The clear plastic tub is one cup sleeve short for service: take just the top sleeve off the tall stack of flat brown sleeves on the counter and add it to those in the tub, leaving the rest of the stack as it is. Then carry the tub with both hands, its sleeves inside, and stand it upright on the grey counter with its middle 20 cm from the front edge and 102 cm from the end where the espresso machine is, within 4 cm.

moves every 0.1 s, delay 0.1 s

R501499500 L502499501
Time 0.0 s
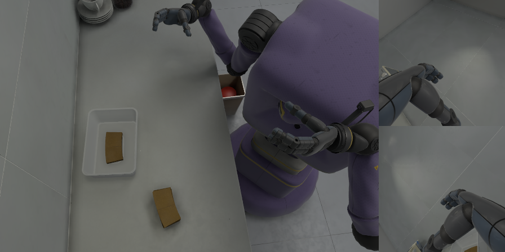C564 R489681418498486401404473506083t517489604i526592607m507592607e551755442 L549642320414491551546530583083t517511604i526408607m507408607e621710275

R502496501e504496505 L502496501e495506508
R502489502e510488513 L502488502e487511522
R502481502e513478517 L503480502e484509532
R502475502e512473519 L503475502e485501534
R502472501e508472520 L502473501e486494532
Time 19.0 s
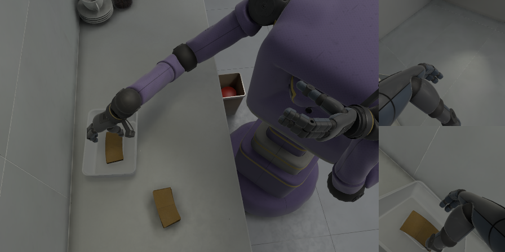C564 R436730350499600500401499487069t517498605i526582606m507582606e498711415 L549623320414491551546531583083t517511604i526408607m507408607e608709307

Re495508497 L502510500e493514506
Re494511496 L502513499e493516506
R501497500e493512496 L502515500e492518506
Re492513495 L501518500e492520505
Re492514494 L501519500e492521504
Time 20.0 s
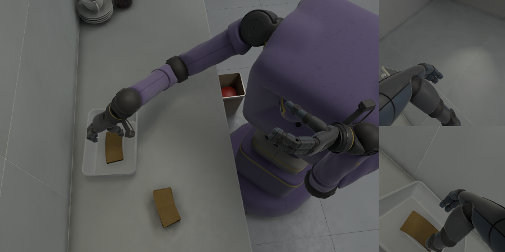C564 R436730350499600500401499487069t517498605i526582606m507582606e490725411 L549642319414491551546530583083t517511604i526408607m507408607e599730313

Re492512493 L503515501e492518503
Re493510494 L503513501e493516504
Re494508495 L502511501e494514504
R501499500e495506495 L502509501e495511505
Re497504496 L502506501e496508505
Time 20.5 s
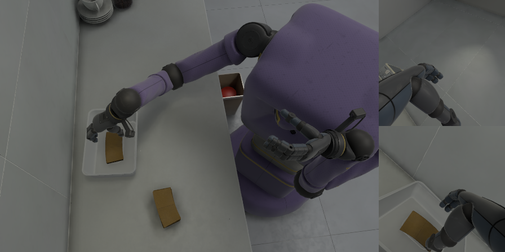C564 R436730350499600500401499487069t517498605i526582606m507582606e487730409 L549650320414491551546530583083t517511604i526408607m507408607e595737315

L503502501e498505504
R502498500
hold
hold
R501500500500500499500
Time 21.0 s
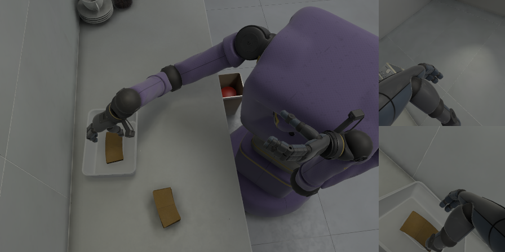C564 R436730350499600500401499487069t517498605i526582606m507582606e486731409 L549651320414491551546531583083t517511604i526408607m507408607e594738316

hold
Re497497503
Re493490512
Re490483517
R501497501e490481517
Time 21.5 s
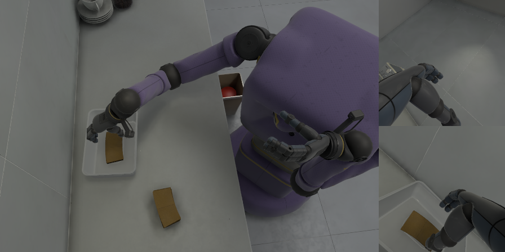C564 R436730350500600501401500487069t517498605i526582606m507582606e483727413 L549651320414491551546530583083t517511604i526408607m507408607e594738316

Re491480516
R501498500e492480515
Re493479514
R501498501499500501500e493480512
Re494480511
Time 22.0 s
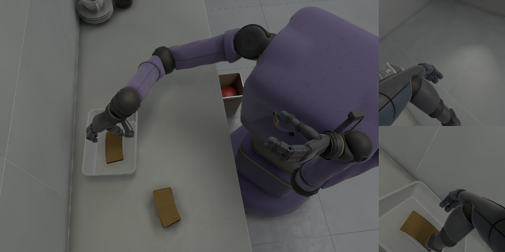C564 R436730350500600501401500487069t517498605i526582606m507582606e480718420 L549651320414491551546530583083t517511604i526408607m507408607e594738316

Re495480508
Re496483505
hold
hold
hold
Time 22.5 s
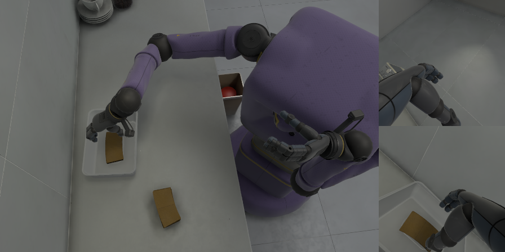C564 R436730350499600500401499487069t517498605i526582606m507582606e477709425 L549652320414491551546530583083t517511604i526408607m507408607e594738316

hold
R494493508497501499500t500513500i500488500m500488500
R486488517495502499500t500510501i500494500m500497500
R481484524493502499500t500505500m500497500
R478483527491502499500t500504500i500495500m500495500
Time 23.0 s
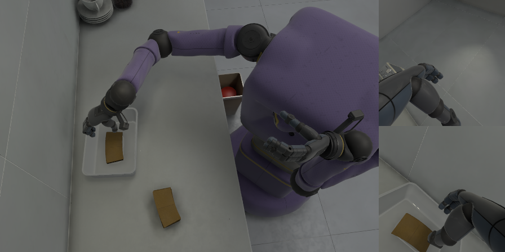C564 R431726356501600494401500489054t517507606i526576607m507576607e478707431 L549651320414491551546530583083t517511604i526408607m507408607e594738316

R474480530489503499500i500495500m500495500
R473481532489503499500t500504500i500495500m500495500
R475490528490503500500t501511499i500493499m500496499
R480502521492503500500t500500499i500499500m500499500
R489514510t500499500
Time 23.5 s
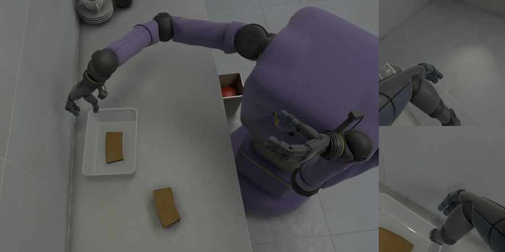C564 R417721370502597475400500494039t517514605i526569606m507569606e481702443 L549651320414491551546530583083t517511604i526408607m507408607e594738316

R497522501
R501521498500500500500
R502515498
R502507499
hold
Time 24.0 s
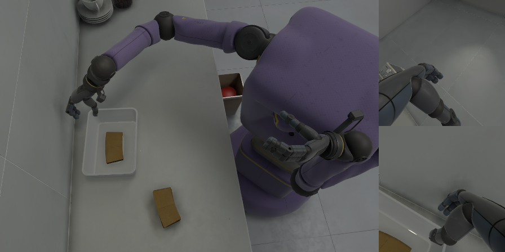C564 R415731370502597475400501494044t517510606i526570607m507570607e481703444 L549652320414491551546530583083t517511604i526408607m507408607e594738316

hold
hold
R502506498t500505500i500495500m500495500 Lt500489501i500512500m500512500
R502515496
R502519496t500505500i500495500m500495500 Lt500487501i500511500m500511500
R501517496t500504500i500495500m500495500 Lt500488500i500511500m500511500
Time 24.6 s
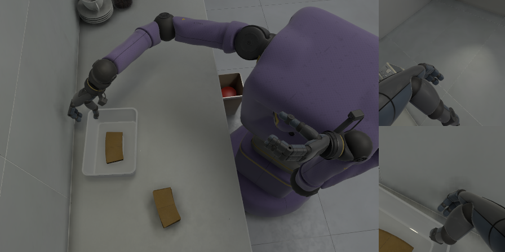C564 R416736368502597475400501494036t517514606i526566607m507566607e482706444 L549652320414491551546530583067t517501606i526418607m507418607e594738316

R502515497t500504500i500495500m500495500e500504497 Lt500498500i500501500m500501500
R502511498t500504500i500495500m500495500 Lt500494500i500505500m500502500
R501504499t500504500i500495500m500495500 Lt500495500i500505500m500505500
Rt500504500i500495500m500495500 Lt500496500i500505500m500505500
Rt500504500i500495500m500495500 Lt500497500i500505500m500505500
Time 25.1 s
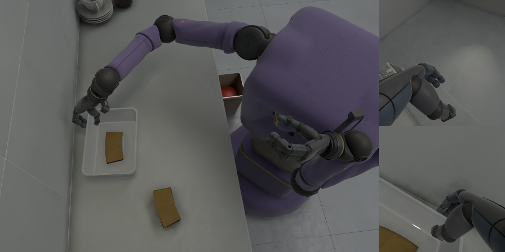C564 R416742367502597474400501494025t517519606i526559607m507559607e482707443 L549652320414491551546530583052t517492606i526425607m507425607e594738316

Rt500504500i500495500m500495500 Lt500496500m500501500
R502498501t500504500i500495500m500495500 Lt500499500m500502500
Rt500504500i500495500m500495500 L500500501499500500500t500496499i500504499m500502499
Rt500505500i500495500m500495500 L493508502494500499500t500501500i500501500m500501500e513508483
Rt500505500i500495500m500495500 L484518503489500498500e525512465
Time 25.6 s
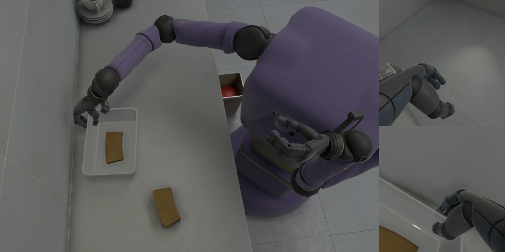C564 R416742367502597474400501494011t517525606i526551607m507551607e482707443 L549652320414492551546532583042t517488605i526431606m507431606e596739314

Rt499505500i500494500m500494500 L476526503484501496500i500499500m500499500e534509453
Rt499505500 L471532505481501495500e536501449
Rt500504499i500498499m500499499 L466537507478501495500e536490446
Rt501510497i500495497m500498498 L463541507475501494500e531477446
R501498498500498501500t502515494i500491495m500496497 L461542507475501494500e521469456
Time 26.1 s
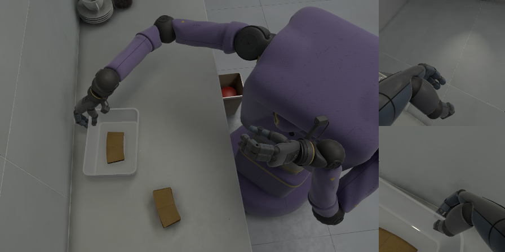C564 R416742367502597474400501494003t517529606i526547607m507547607e482707443 L532671323415518550551554567044t517489606i526430606m507430606e614737287

R502498496500496501500i500490494m500495497 L461542507475501493500e507474474
R503498495500494500500t501514495i500489495m500494498 L461543508474501493500e496482490
R503498494499493500500m500494498 L460543509474501494500e489485497
R503498492499491500500 L460542509474501494500e484484501
R504498491500490500500 L461542509474501493500
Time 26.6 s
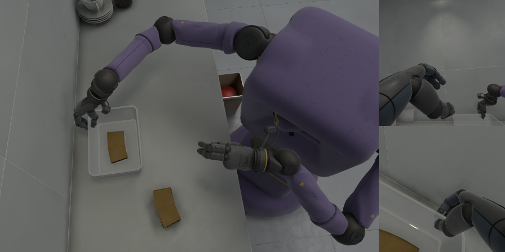C564 R416742364505597474401501484000t517531605i526546606m507546606e481707442 L510696326420549536560572535044t517489606i526430606m507430606e612726280

R504498490500490501500 L461543509475501493500
R504498490500490501500 L462543509475501494500
R505498491500491500500 L464541508477501495500e474480513
R505498492499492500500 L468539507482501495500e475475513
R504498493499493501500 L475535505489500497500e480486514
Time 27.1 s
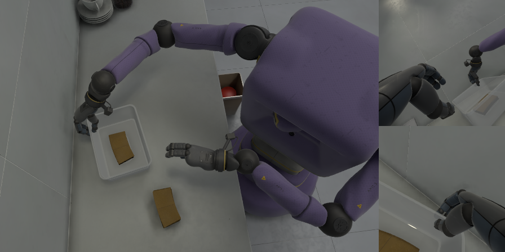C564 R418742359509597476405501468000t517531605i526546607m507546607e481709439 L491718330427568512568573503044t517489606i526430606m507430606e601719285

R504498495500495501500 L482531503495500499500e487503517
R503498497500497500500 L488526501
L492518501
L496509501
hold
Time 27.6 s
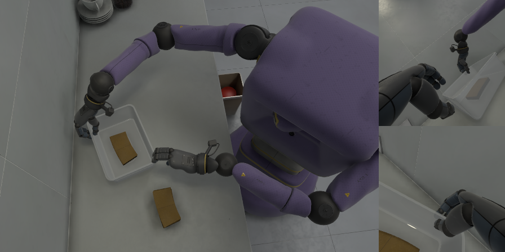C564 R419742357511597476408501461000t517531605i526546607m507546607e481709438 L481735331429571505570571495044t517489606i526430606m507430606e595719293

hold
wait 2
L502498500
R501498501 L503496500
hold
hold
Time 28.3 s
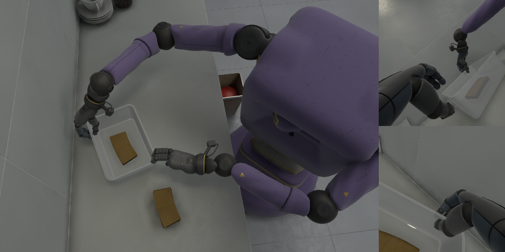C564 R419742357511597476408501461000t517531605i526546607m507546607e481709438 L481735331429571505570571495044t517489606i526430606m507430606e595720293

hold
L499504508500499500500t500495500i500505500m500505500
L495510514500498500500
L490515512500498500500t500495500i500505500m500505500
L487517505t500496500i500505500m500505500
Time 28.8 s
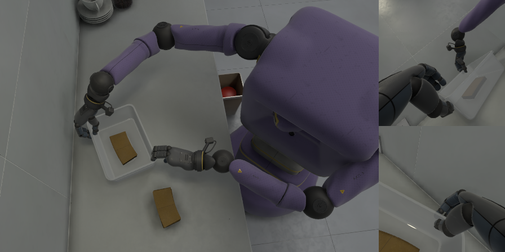C564 R419742357511597476408501461000t517531605i526546607m507546607e481709438 L479738334429571504571571496036t517486606i526434606m507434606e594722297

L489516502t500496500i500505500m500505500
L492512501t500496500i500505500m500505500e493501513
L496506501t500496500i500505500m500502500
Lt500496500i500505500m500499500
Lt500495500i500505500
